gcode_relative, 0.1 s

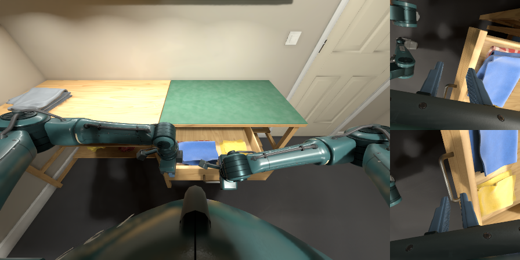R 360 -109 808, 36 0 -93, 93 -1 36, 19. L 374 90 831, 5 2 -100, 100 -1 5, 40. Base. Head 0 45. Camera 110 0 1315, 71 0 -71, 0 -100 0

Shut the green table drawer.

T1 G91 G1 X-0.3 Y0.1 Z-6.0 A0.0 B-3.8 C0.1 S12.6
